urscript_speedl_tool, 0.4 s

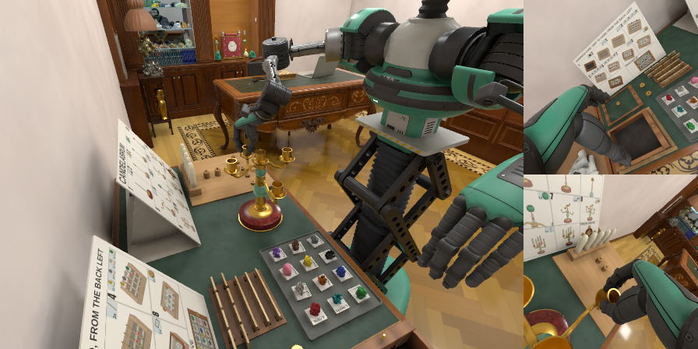R -50 384 758, -1 100 0, -76 -1 65, 18, tips 17 31 124, 23 61 124, 6 68 126, -11 43 56, -22 42 51. L 262 265 241, 1 100 -1, 91 0 40, 96, tips 15 12 123, 21 -106 124, 4 -106 125, -13 -107 122, -28 -104 102. Base. Camera 579, 0 53 85, 100 0 0

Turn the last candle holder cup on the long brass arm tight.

speedl(in_tool([0.000, 0.000, -0.002, 0.00, 0.00, 0.00]), a=5) # right
rq_move(243) # right
set_thumb([-0.008, -0.037, 0.013]) # right
set_index([0.003, 0.010, 0.003]) # right
set_middle([0.001, 0.025, 0.010]) # right
set_ring([0.000, 0.000, 0.000]) # right
set_little([0.000, 0.000, 0.000]) # right
speedl(in_tool([0.000, 0.000, 0.000, 0.00, 0.00, 0.00]), a=5) # left
rq_move(0) # left
set_thumb([0.000, 0.000, 0.000]) # left
set_index([0.000, 0.000, 0.000]) # left
set_middle([0.000, 0.000, 0.000]) # left
set_ring([0.000, 0.000, 0.000]) # left
set_little([0.000, 0.000, 0.000]) # left
set_base([0.000, 0.000, 0.000])
